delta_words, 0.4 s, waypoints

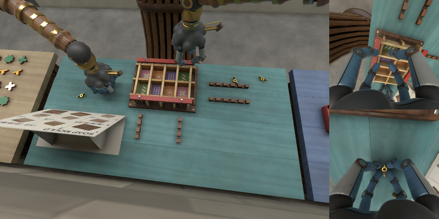R -346 766 401, -1 100 0, -74 0 -67, 26, tips 0 -22 179, 23 0 179, 0 23 179, -22 0 179. L 62 617 463, 0 100 0, 80 0 -60, 46, tips 0 33 179, 33 0 179, 0 -33 179, -33 0 179. Base. Camera 1604, -6 94 33, 100 6 0

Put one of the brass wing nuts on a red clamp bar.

R down 2 tipaway 0 close 13t500506500i495500500m500492500r507500500 L right 0 tipaway 0 open 1t500500500i500499499m500500500r500500500 B500500500
